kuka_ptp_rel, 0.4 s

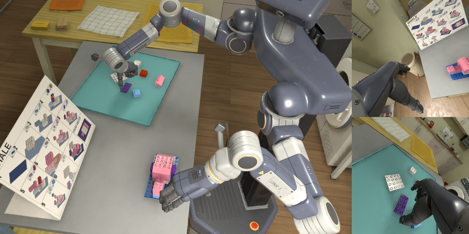R joints 27 94 -115 59 86 -101 146, 543 -321 58, 0 0 -100, -44 -90 0, 55, tips 15 0 124, 15 97 126, 6 44 75, -10 41 66, -21 39 60. L joints 89 81 -48 108 85 -97 13, 391 404 281, 0 0 -100, -100 0 0, 96, tips 15 12 123, 21 -106 124, 4 -106 125, -13 -107 122, -28 -104 102. Torso joints 544. Base. Camera 508 794 1034, -13 -66 -74, -99 13 5

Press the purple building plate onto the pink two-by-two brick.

R: PTP_REL {A1 -0.62, A2 -2.10, A3 -0.43, A4 -1.11, A5 -1.22, A6 1.22, A7 0.23}
R: GRIP(47.5)
R: SET_thumb({thumb_x 0.1, thumb_y 2.9, thumb_z 0.0})
R: SET_index({index_x 0.1, index_y -3.3, index_z 0.0})
